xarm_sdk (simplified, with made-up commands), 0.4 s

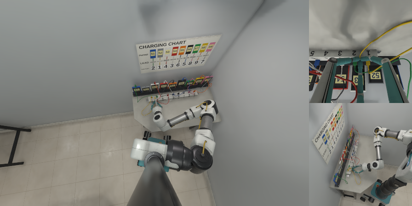R 445 83 48, 75 25 -62, 2 92 39, 2, tips 0 -9 197, 6 3 197, -6 2 197. Base. Camera 37 6 1078, 35 7 -93, 20 -98 0
arm.set_servo_cartesian([444.7, 83.1, 47.8, 147.5, 43.0, 155.6])
arm.set_gripper_position(7)
arm.move_thumb(0.0, -8.8, 197.3)
arm.move_index(5.9, 2.9, 196.6)
arm.move_middle(-5.5, 2.5, 196.8)
base.move(0.0, 0.0, 0.0)

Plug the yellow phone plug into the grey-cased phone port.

arm.set_servo_cartesian([444.5, 80.8, 37.1, 143.8, 45.8, 151.6])
arm.set_gripper_position(73)
arm.move_thumb(0.0, -14.2, 199.7)
arm.move_index(11.7, 6.8, 199.8)
arm.move_middle(-12.2, 6.5, 200.0)
base.move(-0.1, 0.0, 0.0)
